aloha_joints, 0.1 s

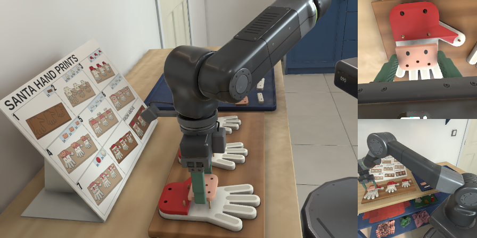R joints -30 72 36 0 72 54, 718 306 75, 0 0 -100, -41 -91 0, 71. Torso joints 455. Base. Camera 837 840 497, -14 -88 -46, -97 21 -10
[-0.524, 1.254, 0.626, 0.002, 1.260, 0.944, 0.64, 0.455, 0.000, 0.000, 0.000]

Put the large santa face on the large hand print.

[-0.523, 1.250, 0.632, 0.002, 1.257, 0.942, 0.61, 0.455, 0.000, 0.000, 0.000]
